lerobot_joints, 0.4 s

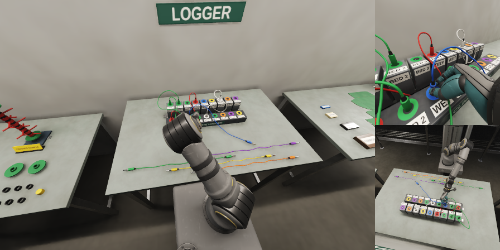R joints -45 45 -42 115 7 -20 90, 597 39 920, 59 40 -70, 56 -83 1, 0, tips 14 31 104, 14 50 106, 5 37 53. Torso joints 578. Base. Camera 14 147 1546, 63 -10 -77, -16 -99 0
{"j1.pos": -45.2, "j2.pos": 44.9, "j3.pos": -42.5, "j4.pos": 114.9, "j5.pos": 6.8, "j6.pos": -20.4, "j7.pos": 89.7, "grip.pos": 0, "thumb_x.pos": 13.5, "thumb_y.pos": 31.3, "thumb_z.pos": 104.4, "index_x.pos": 13.7, "index_y.pos": 50.4, "index_z.pos": 106.0, "middle_x.pos": 5.4, "middle_y.pos": 37.5, "middle_z.pos": 53.0, "t1.pos": 578.2, "forward.pos": 0.0, "left.pos": 0.0, "turn_left.pos": 0.0}

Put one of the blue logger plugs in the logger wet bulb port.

{"j1.pos": -44.9, "j2.pos": 47.0, "j3.pos": -42.0, "j4.pos": 114.0, "j5.pos": 6.1, "j6.pos": -20.6, "j7.pos": 91.4, "grip.pos": 0, "thumb_x.pos": 17.5, "thumb_y.pos": 64.8, "thumb_z.pos": 84.8, "index_x.pos": 20.7, "index_y.pos": 15.3, "index_z.pos": 83.5, "middle_x.pos": 5.4, "middle_y.pos": 37.5, "middle_z.pos": 53.4, "t1.pos": 576.9, "forward.pos": -0.1, "left.pos": -0.1, "turn_left.pos": 0.0}
